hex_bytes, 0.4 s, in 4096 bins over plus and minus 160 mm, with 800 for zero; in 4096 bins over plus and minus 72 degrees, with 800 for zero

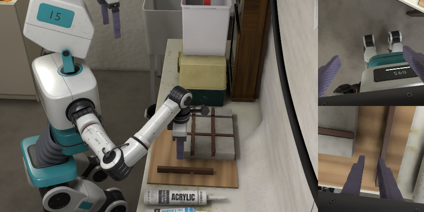R 53 1110 1122, 1 100 1, -9 1 -100, 26. L -220 861 1623, 0 100 0, 43 0 -90, 128. Base. Camera 2055, -1 62 78, 100 2 0

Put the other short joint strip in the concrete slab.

78B8FE8C37FD7FB7F2CC3800800800800800800000800800800
